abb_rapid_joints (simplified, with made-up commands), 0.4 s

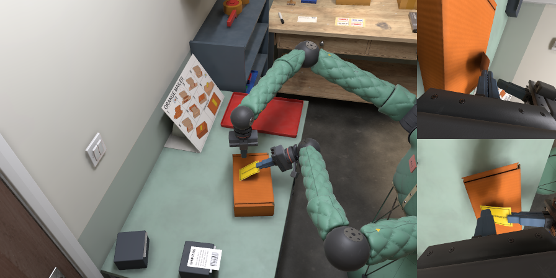R joints 113 31 -101 91 -71 91 -32, 821 -82 164, -1 0 -100, -100 -1 1, 0. L joints 112 25 -107 122 -142 86 17, 760 -44 134, 91 1 -42, 42 1 91, 0. Torso joints 451. Base. Camera 817 922 1320, 10 -69 -72, -99 -4 -10
T_ROB_R: MoveAbsJ [112.7,30.8,-100.7,90.9,-70.9,90.9,-32.1], v10, fine, tool0;
T_ROB_R: g_MoveTo 0.0;
T_ROB_L: MoveAbsJ [112.5,24.7,-107.3,122.0,-142.1,85.5,16.6], v10, fine, tool0;
T_ROB_L: g_MoveTo 0.4;
Set_torso [450.6];
Set_base [0.0,0.0,0.0];

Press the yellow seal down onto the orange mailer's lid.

T_ROB_R: MoveAbsJ [110.6,29.3,-102.2,94.0,-72.6,86.9,-28.2], v200, fine, tool0;
T_ROB_R: g_MoveTo 0.1;
T_ROB_L: MoveAbsJ [110.5,24.2,-108.5,123.7,-144.6,87.3,18.9], v100, fine, tool0;
T_ROB_L: g_MoveTo 2.5;
Set_base [-0.1,0.0,0.0];
